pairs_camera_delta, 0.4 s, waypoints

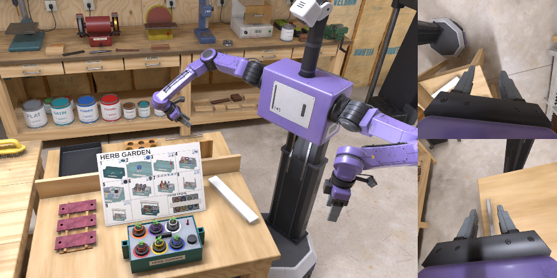R -113 -91 1903, 66 49 57, 24 58 -78, 44. L 398 231 1141, -4 81 59, -23 56 -79, 54. Base. Camera 1152, 4 -81 -59

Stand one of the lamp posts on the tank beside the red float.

R: position x=-15 y=+68 z=+47 | L: position x=+0 y=+0 z=+0 | base forward=+0 left=+0 turn_left=+0.0
